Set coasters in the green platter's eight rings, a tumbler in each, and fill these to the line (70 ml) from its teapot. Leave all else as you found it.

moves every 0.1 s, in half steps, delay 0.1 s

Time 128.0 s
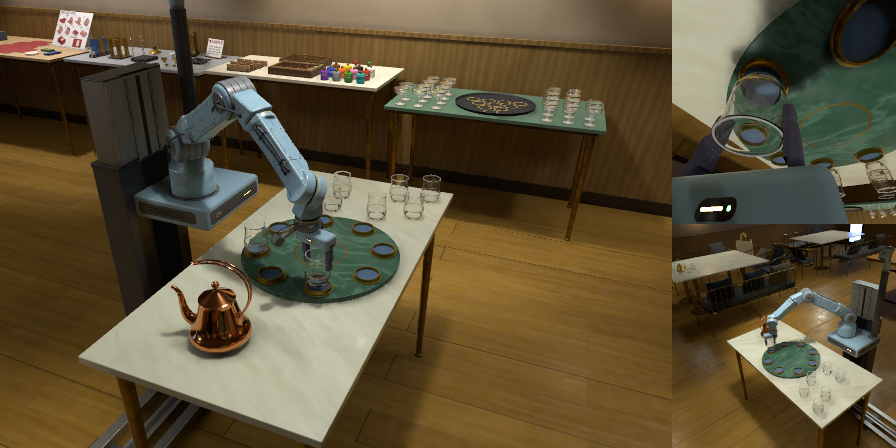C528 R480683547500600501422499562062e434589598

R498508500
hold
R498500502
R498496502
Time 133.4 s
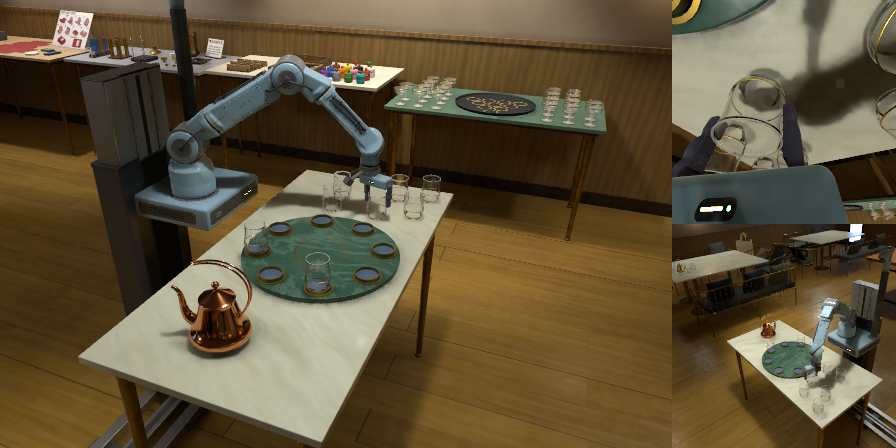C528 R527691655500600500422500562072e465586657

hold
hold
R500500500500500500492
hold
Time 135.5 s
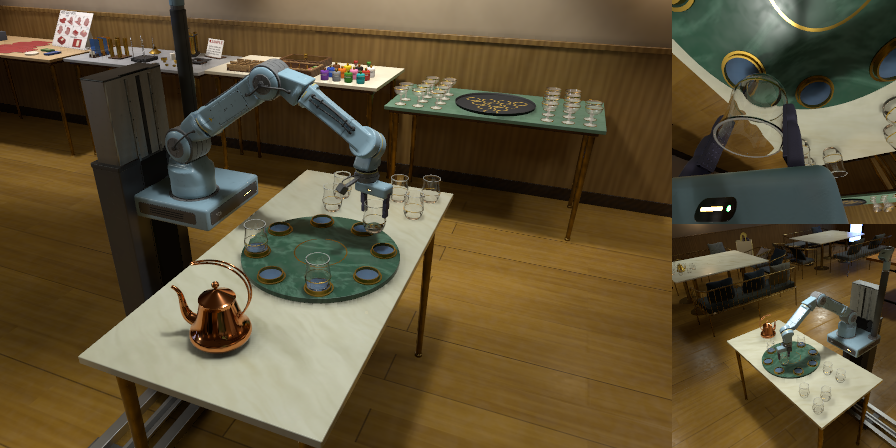C528 R520672597500600500422500562061e454583628

R483504393
R481506396
R482508399
R480510406
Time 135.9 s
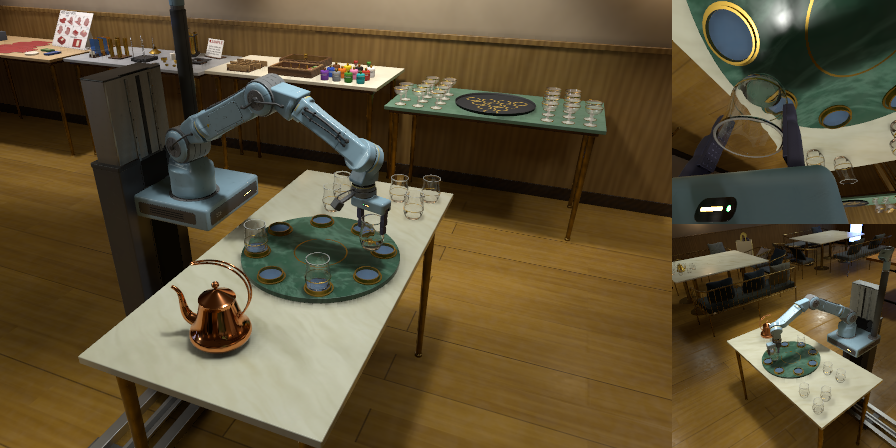C528 R516673574500600501422499562061e453591616

R485510427
R490506451
R495502476
R499500492
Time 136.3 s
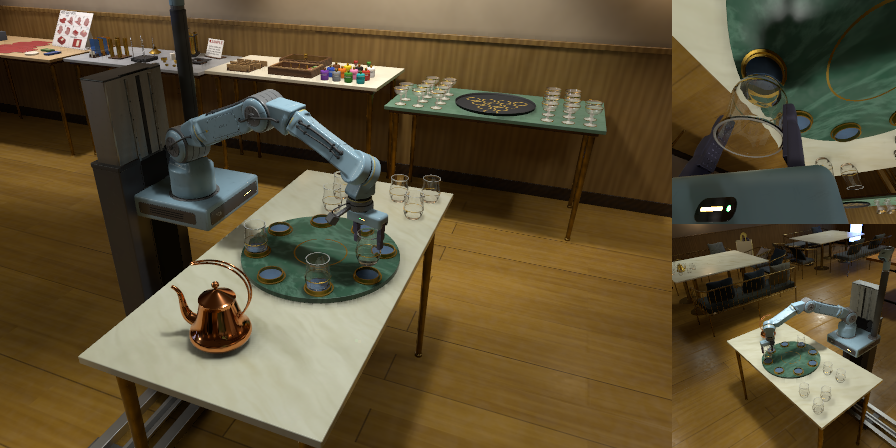C528 R513675560500600500422500562061e452600607

hold
hold
R498516498
R498534498
R498542498
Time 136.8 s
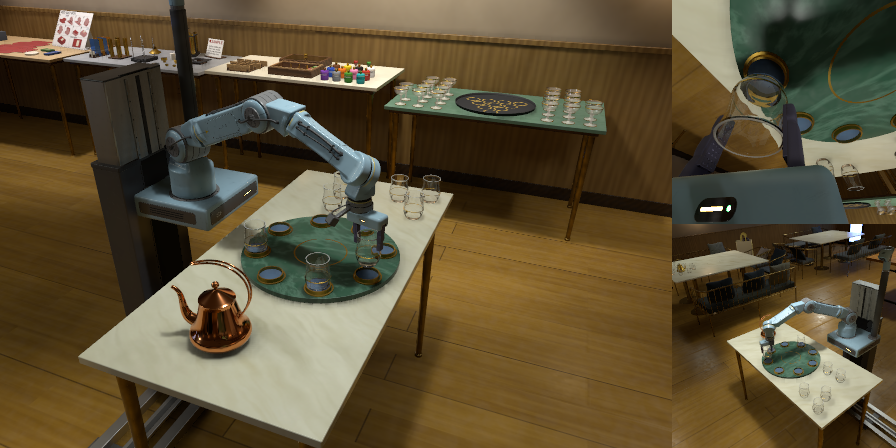C528 R513677559500600500422500562061e452602606

R498536500
R500526500
R500520500500500500511
hold
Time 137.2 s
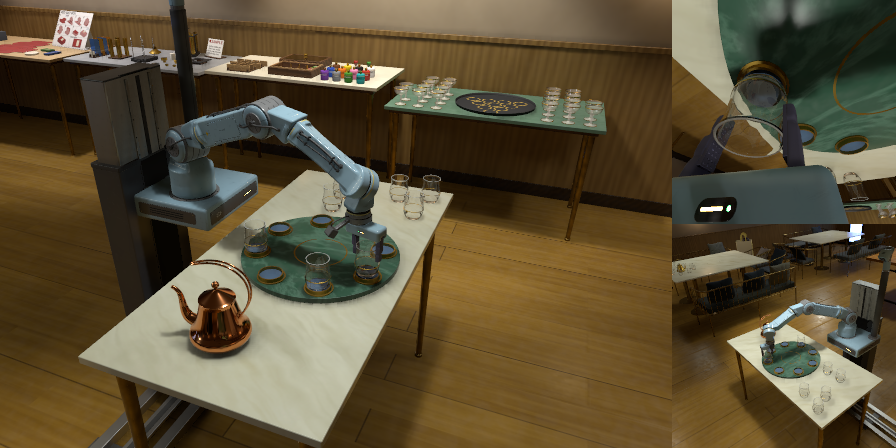C528 R513684559500600500422500562061e452604605

R496502502
hold
R500496500
R500476500
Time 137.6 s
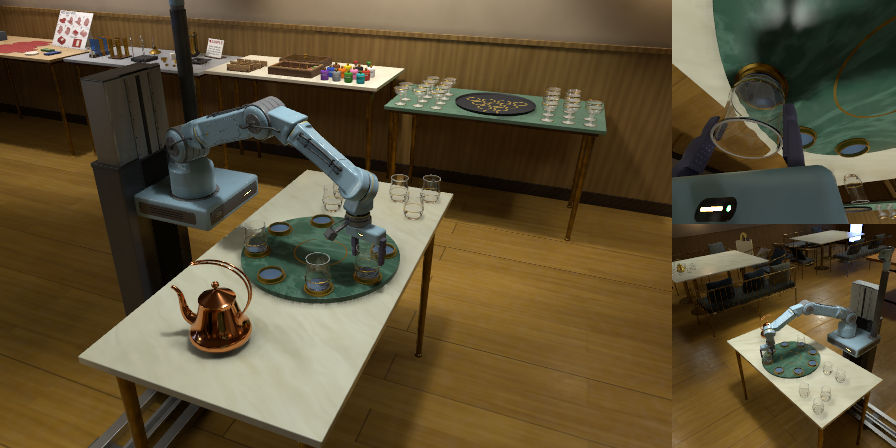C528 R513685560500600500422500562072e452604605

R500450500
R503422506
R508406515
R519418542
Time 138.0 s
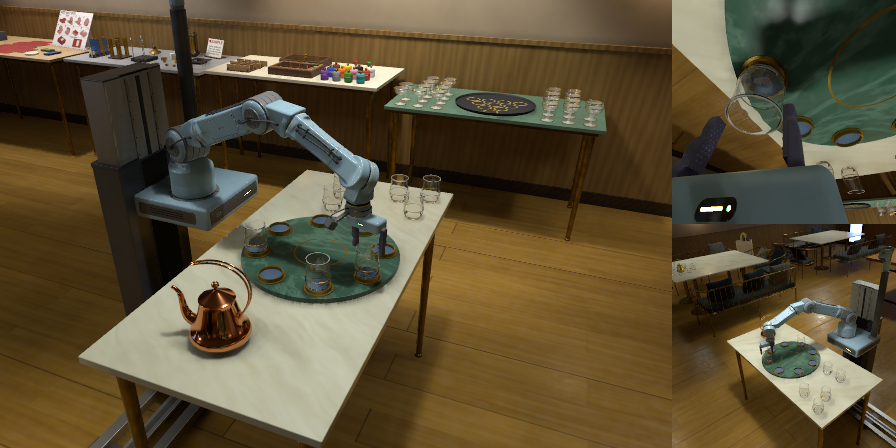C528 R513675560500600500422500562072e451599607

R533442569
R541478590
R542502596
R544516597
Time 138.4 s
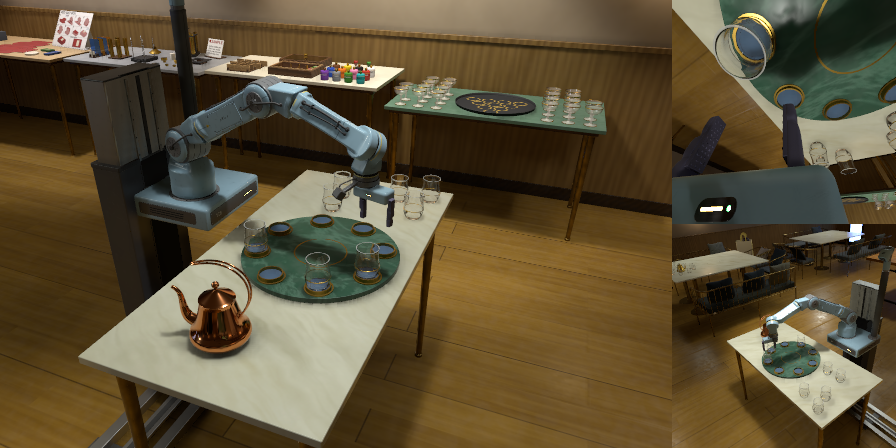C528 R519663573500600500422500562072e452591616

R546518599
R546518595
R546520597
R546520597e531508555
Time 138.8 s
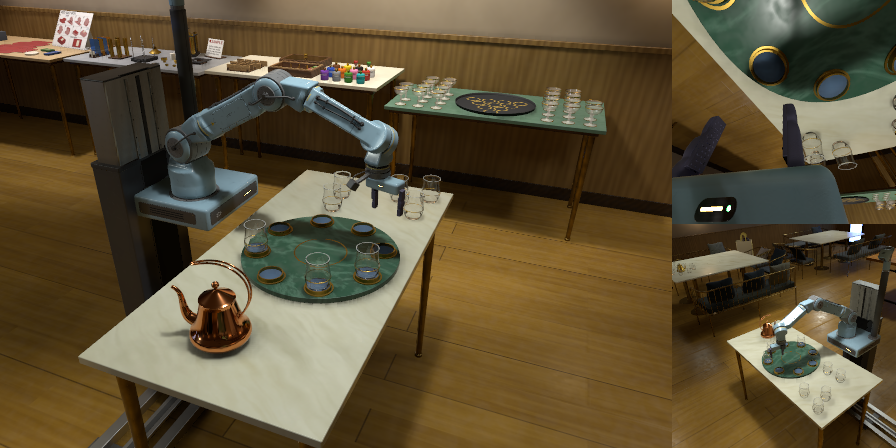C528 R529666594500600500422500562072e458590626

R544518597e531510557
R544518595
R546520597
R546520597
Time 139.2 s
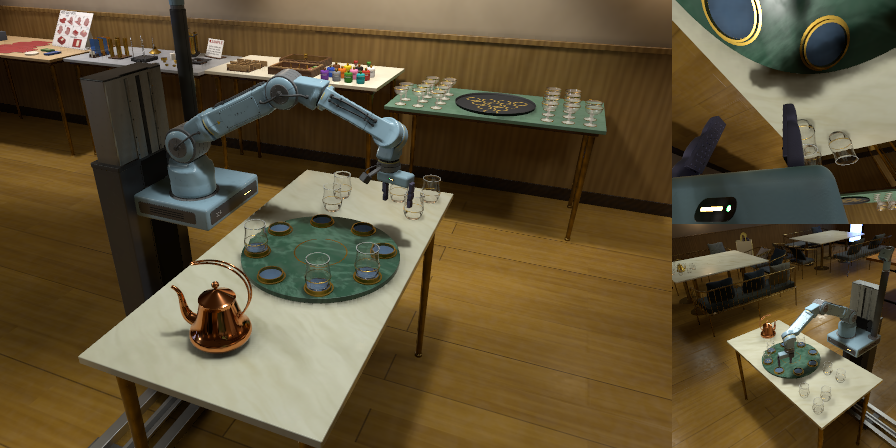C528 R539670615500600500422500562072e465593638

R544518595
R544518595
R544520599
R544520595
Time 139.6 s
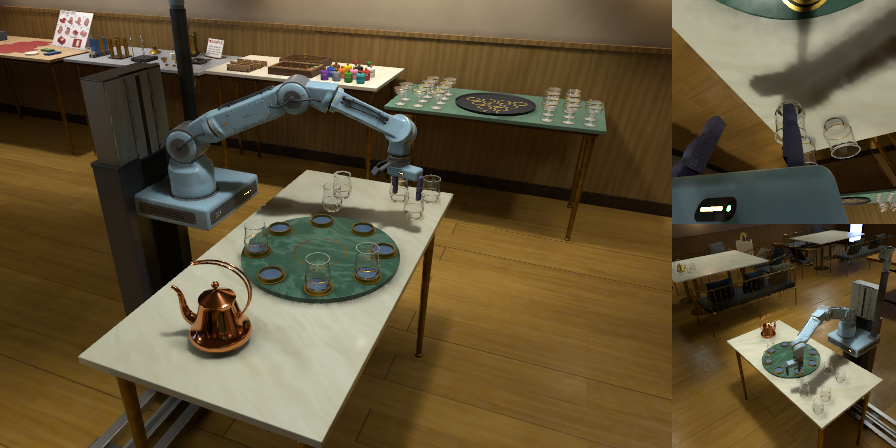C528 R549674636500600500422500562072e472600649

R541518588
R533514569
R522508546
R511504521
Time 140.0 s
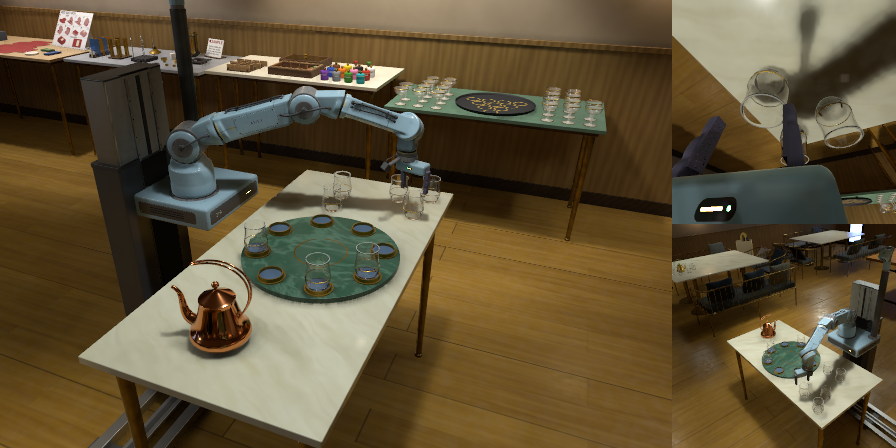C528 R557678654500600500422500562072e477611660

R503502508
hold
hold
R498514498
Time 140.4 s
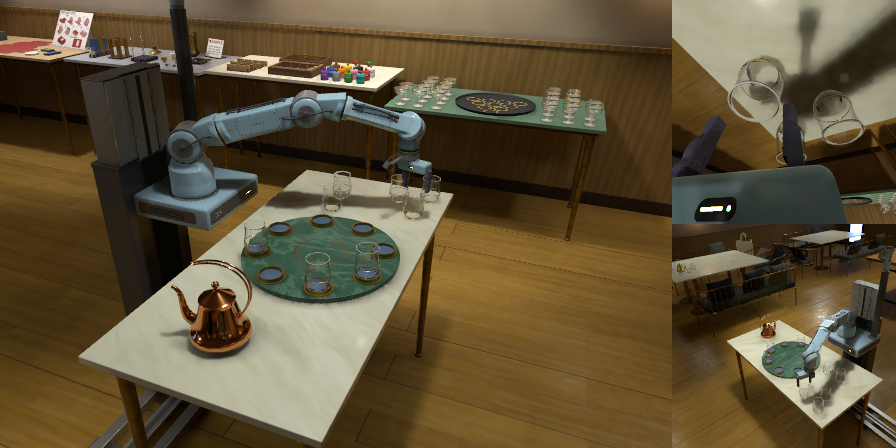C528 R558679657500600500422500562072e478614661

R498530496
R498542496
R500546498
R502540500
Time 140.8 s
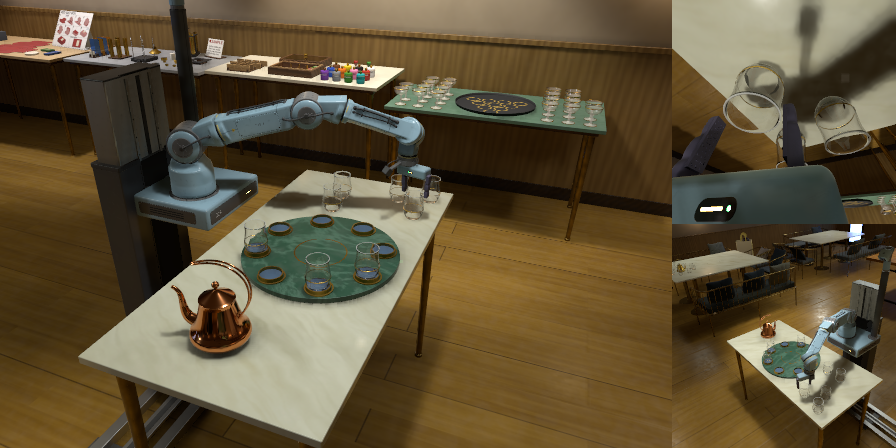C528 R558684657500600500422500562072e479615661

R504530498
R502514498
hold
hold
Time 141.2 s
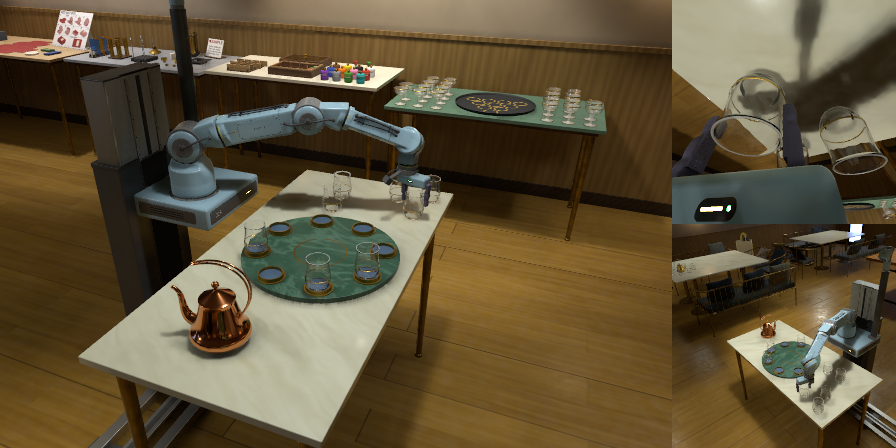C528 R558690656500600500422500562072e480619660

R500498500500500500485
hold
R500500500
hold
R500500500500500500492
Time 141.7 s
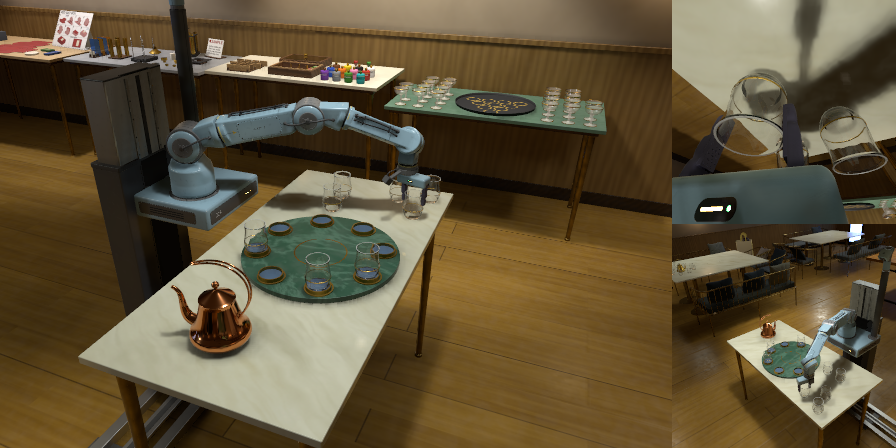C528 R558690656500600500422500562061e480619660

hold
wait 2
R500498500
R497480494
R494462485500504500500
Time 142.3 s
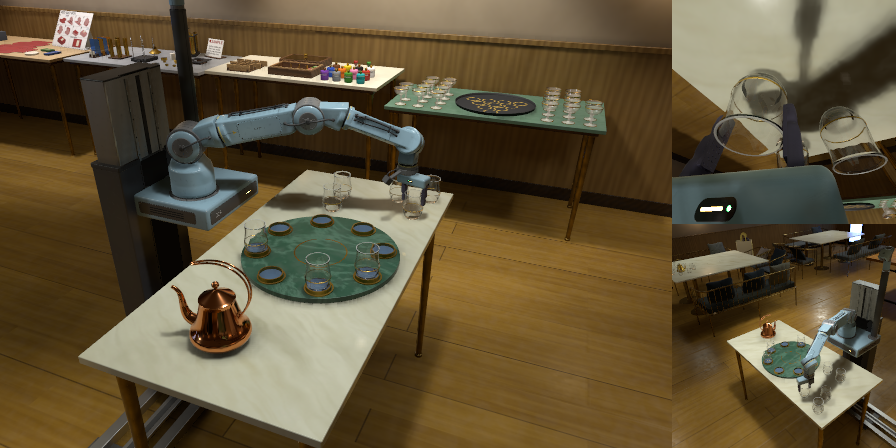C528 R558690656500600500422500562061e480619660

R481458458500510498500
R469466431500516500500
R461474412500520500500
R461482410500522500500
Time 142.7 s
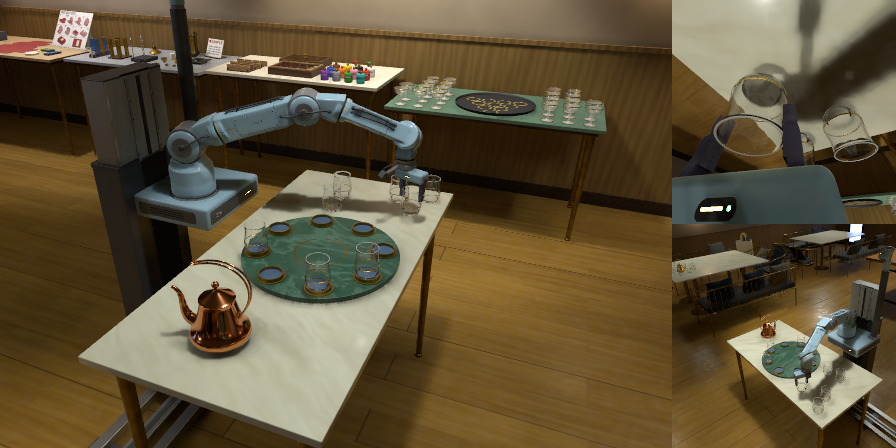C528 R554683648500600500426500568061e476609656

R461486410500522500500
R461486408500522500500
R459486408500522500500
R461486410500522500500
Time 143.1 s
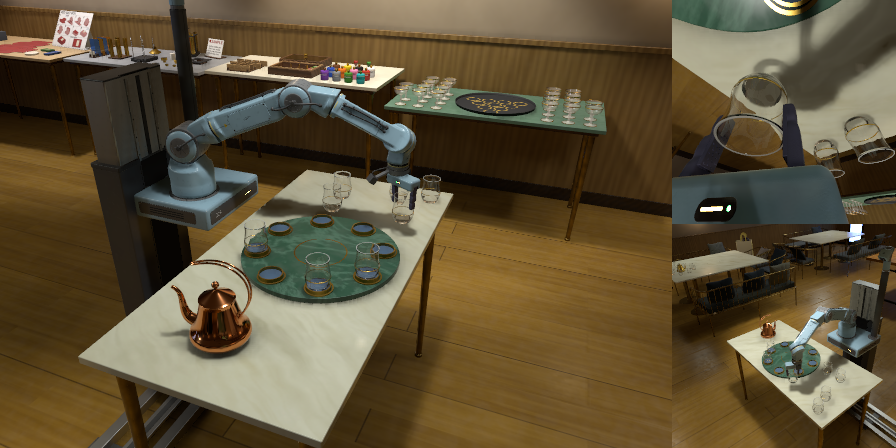C528 R546680628500600500438500579061e471601645

R461486408500522500500
R461488410498522500500
R459488412498520500500
R464488420500518500500
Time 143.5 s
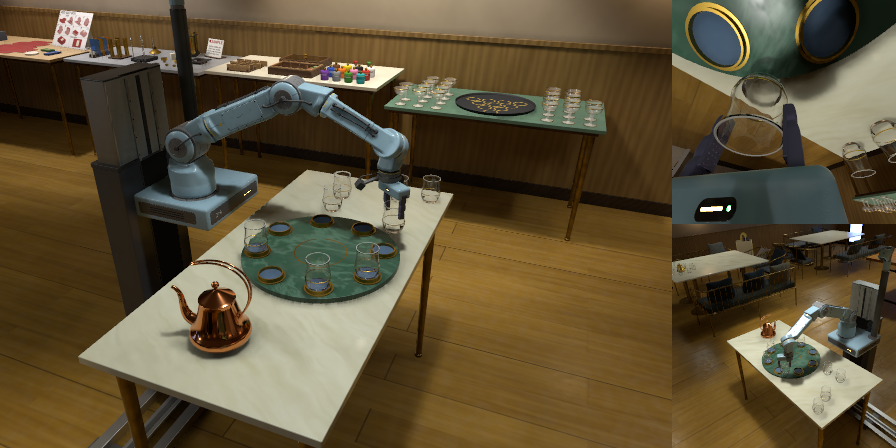C528 R537677609500600500452500588061e466596635

R472490437500516500500
R483494458500510500500
R492496481500504500500
hold
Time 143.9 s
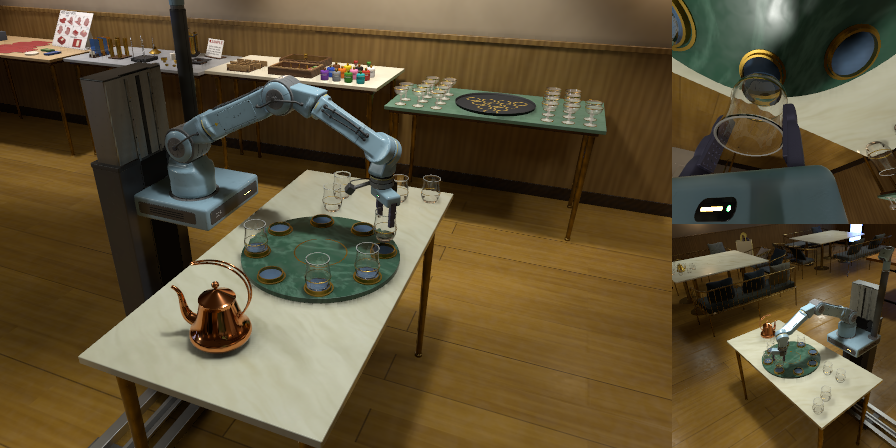C528 R531675595500600500463500593061e462595629

hold
hold
hold
R500516500
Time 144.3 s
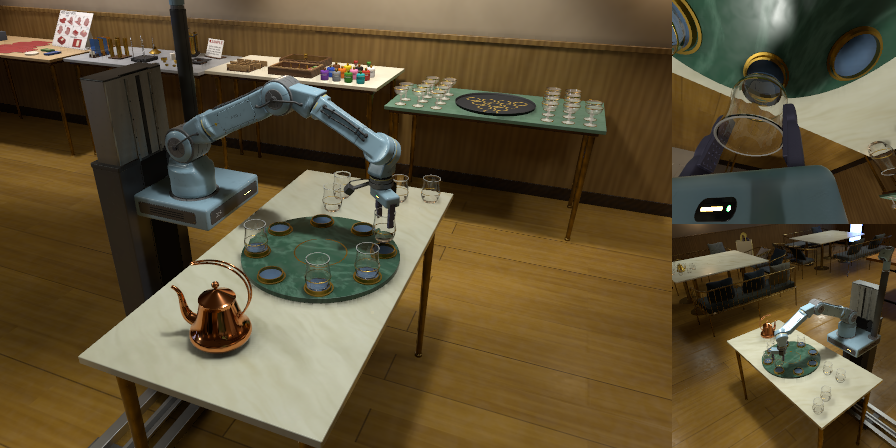C528 R530675594500600500463500593061e462595628

R500534500
R500542500
R500536500
R500526500
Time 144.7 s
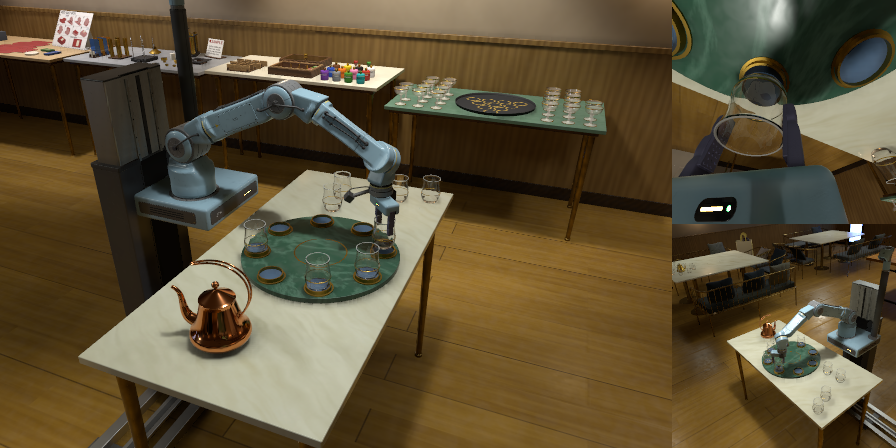C528 R530682594500600500463500593061e463597628

R500518500500500500511
R498508502
hold
hold
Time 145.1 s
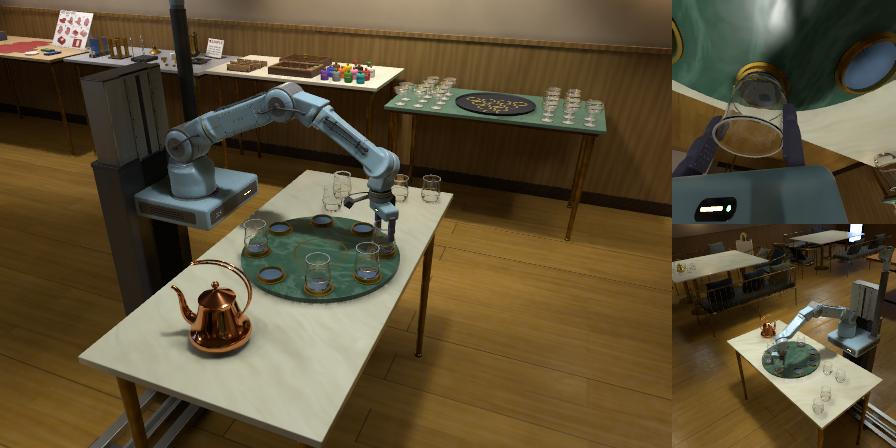C528 R530685595500600500463500593072e464599627

R500496502
R500482502
R500464500
R500448498
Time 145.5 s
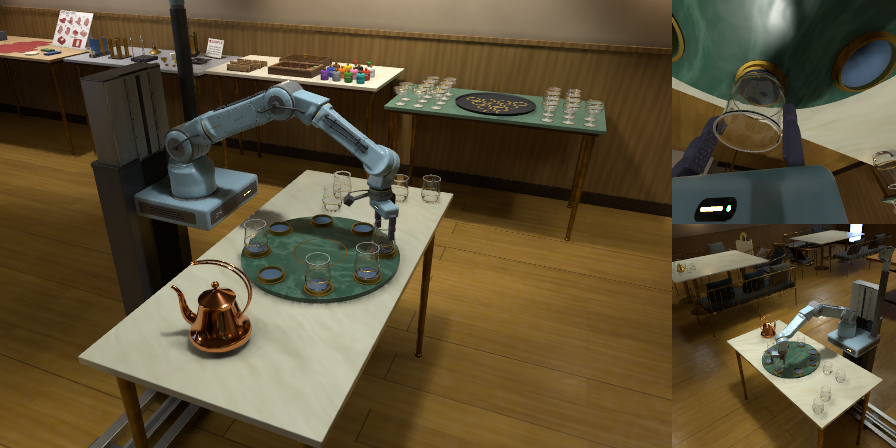C528 R530682595500600500463500593072e464598628

R500442500
R500448500
R500464500
R500482500
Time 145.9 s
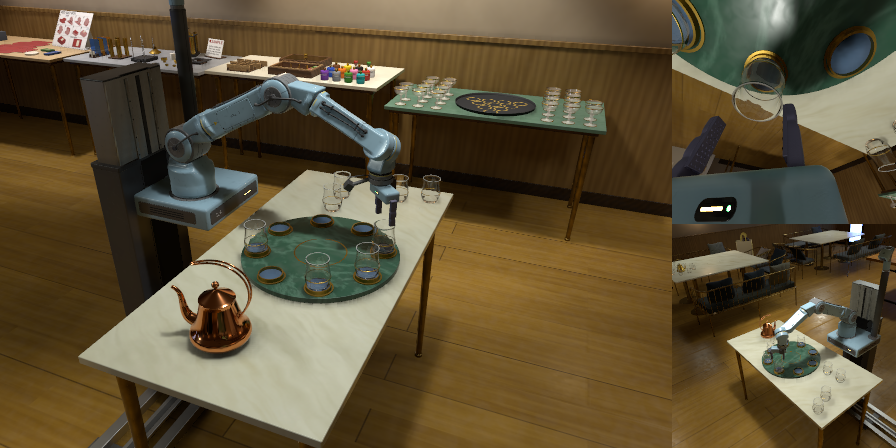C528 R530671595500600500463500593072e461593629

hold
hold
hold
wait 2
B500506500
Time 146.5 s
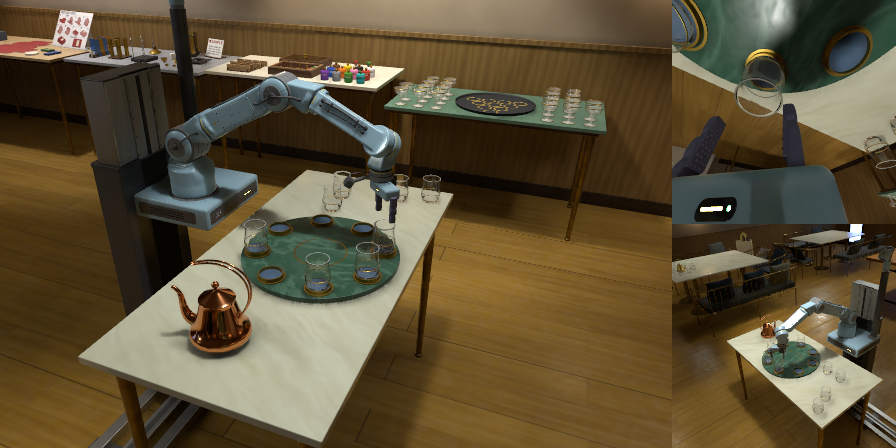C528 R530670595500600500463500593072e461592629

B500518500
B500532500
B500544500
B500553500
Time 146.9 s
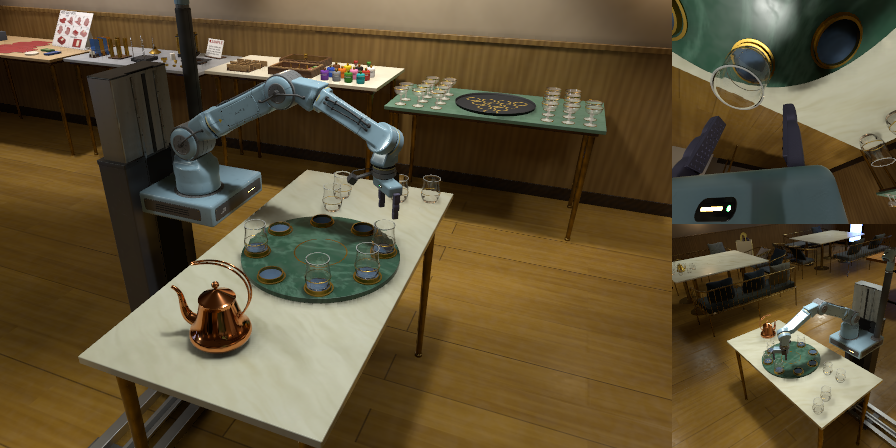C528 R534670603500600500463500593072e464592635

B500558500
B500561500
B499560500
B499556500
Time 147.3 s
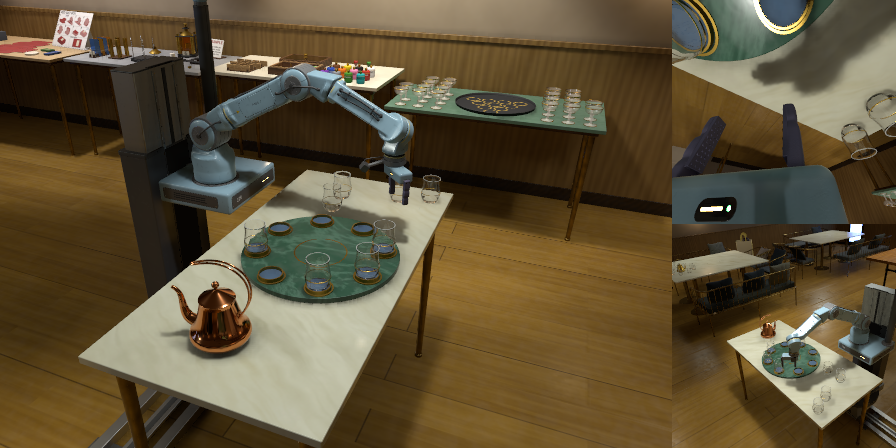C528 R544670627500600500463500593072e473592658

B500548500
B500539500
B500528500
B500515500
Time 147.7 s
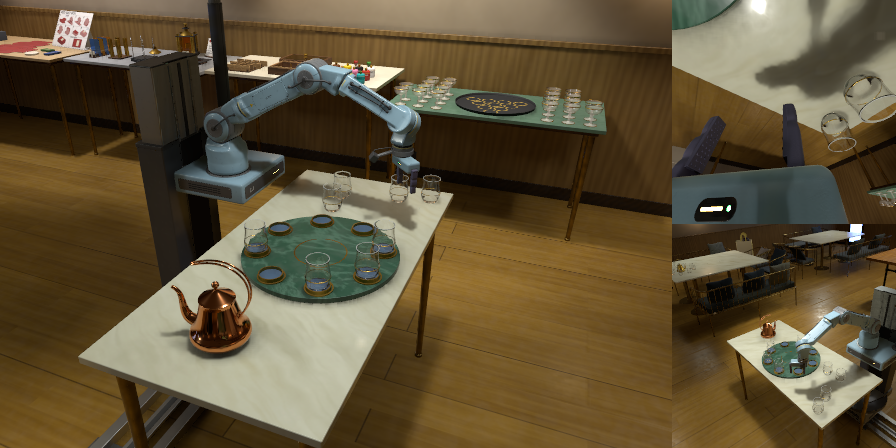C528 R552670645500600500463500593072e482592678

hold
hold
hold
hold
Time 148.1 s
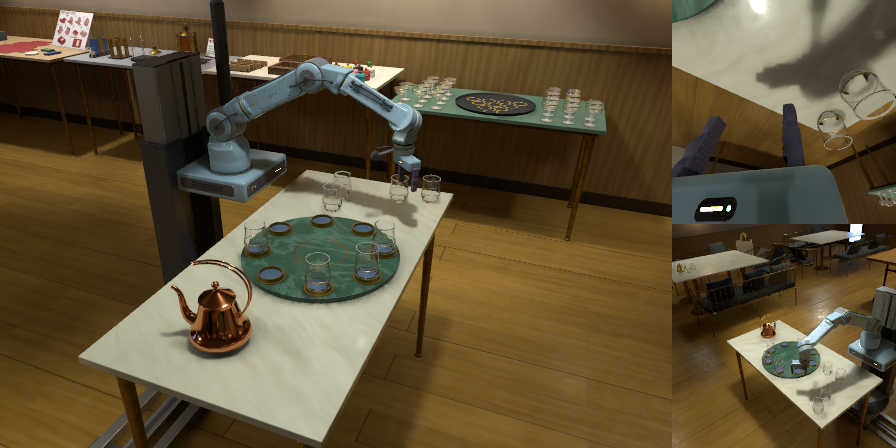C528 R552670647500600500463500593072e483592681

hold
hold
R500502520
R501506542
R502512566
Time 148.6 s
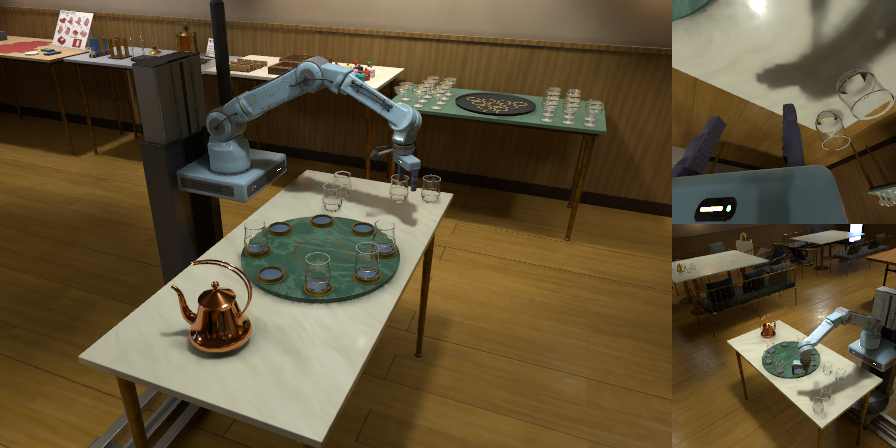C528 R553670650500600500463500593072e483592682

R502516578
R503516588
R503516590
R504518594
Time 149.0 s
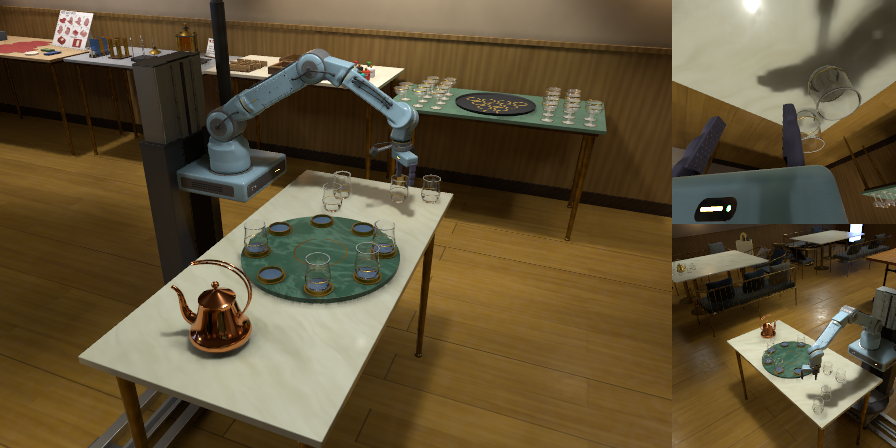C528 R553674667500600500463500593072e484587690

R501518593
R501518589
R502516578
R501512560
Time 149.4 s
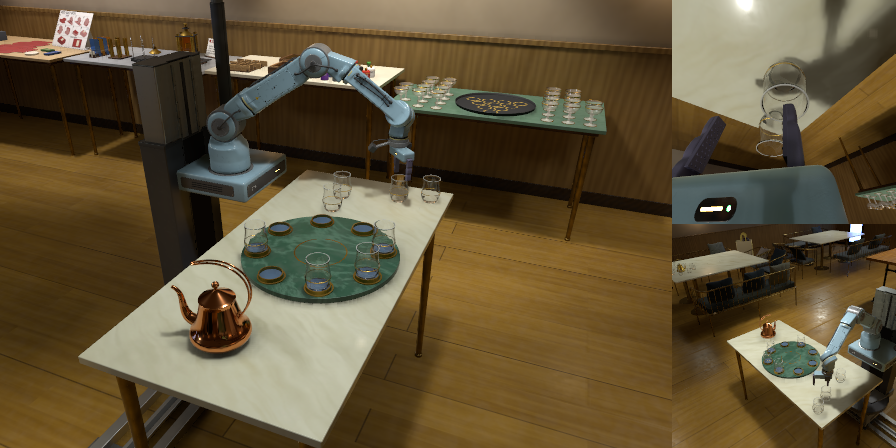C528 R553677686500600500463500593072e485585701

R501508540
R500504520
hold
hold
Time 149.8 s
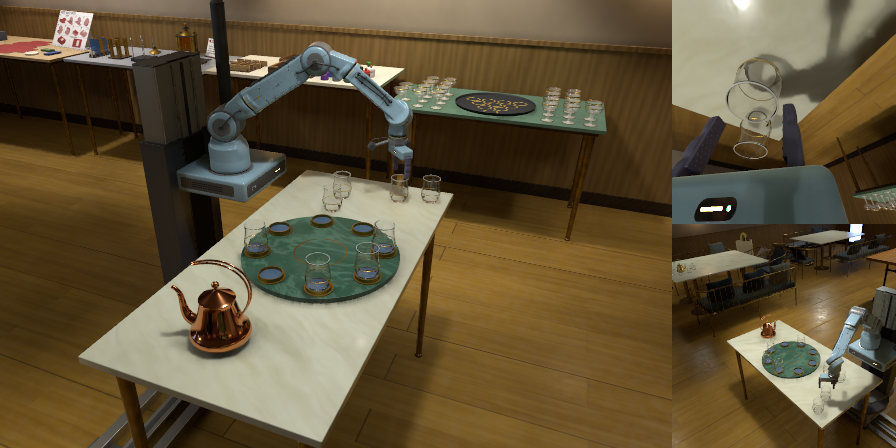C528 R554679694500600500463500593072e486584706

hold
R500514496
R497528492
R497542494
R498546498
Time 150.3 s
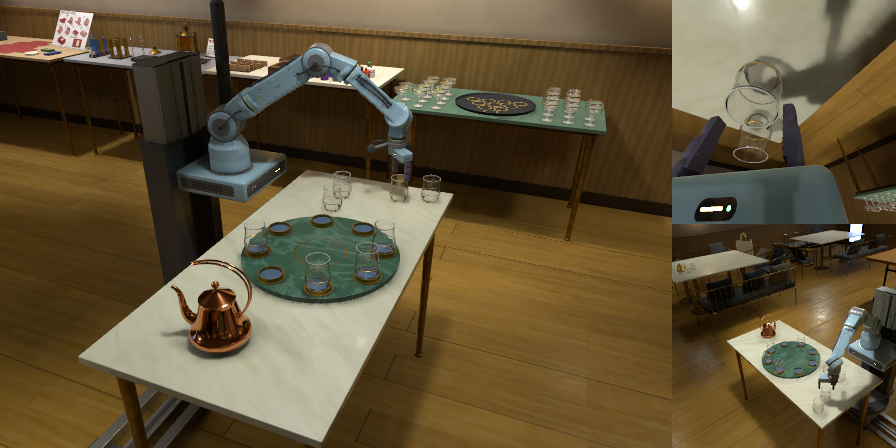C528 R553682693500600500463500593072e486586705

R500540498
R501528496
R502514498
hold
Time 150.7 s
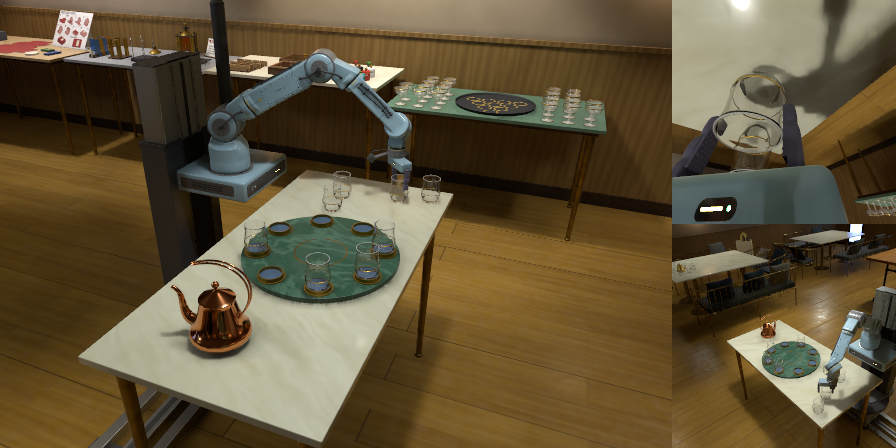C528 R553690692500600500463500593072e489590704

hold
R500500500500502500485
hold
R500500500500500500500
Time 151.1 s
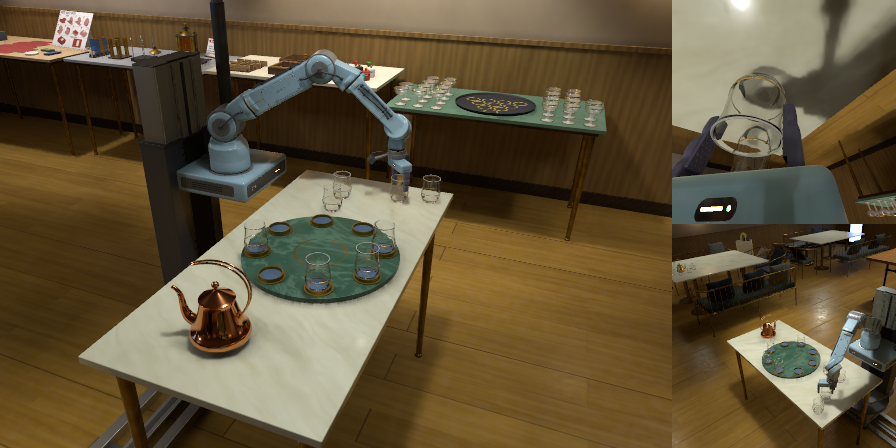C528 R553691692500600500463500593072e489590704

hold
hold
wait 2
R500500500500500500490
hold
